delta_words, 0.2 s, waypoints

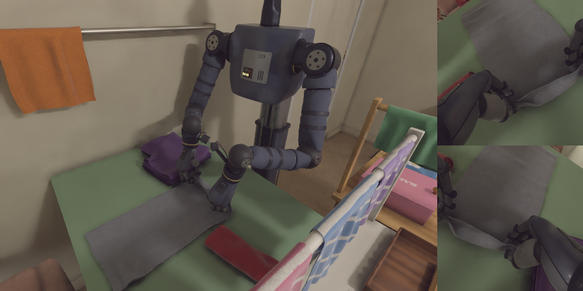R -71 593 705, 43 90 9, -70 39 -59, 4, tips 16 41 122, 21 60 124, 4 62 124, -12 58 121, -27 60 109. L 23 593 585, 16 90 41, 70 -40 59, 3, tips 15 -37 125, 21 -55 125, 4 -56 125, -13 -50 122, -28 -52 109. Base. Camera 1441, 1 53 85, 100 -3 0

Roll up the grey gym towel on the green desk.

R left 5 down 4 near 5 tipaway 1 tipright 2 close 4t500505498i500496499m500499500r500501500l500500500 L left 6 down 4 near 4 tipaway 1 tipright 1 close 3t501486495i499508497m500503498r500500500l500499500 B500500500
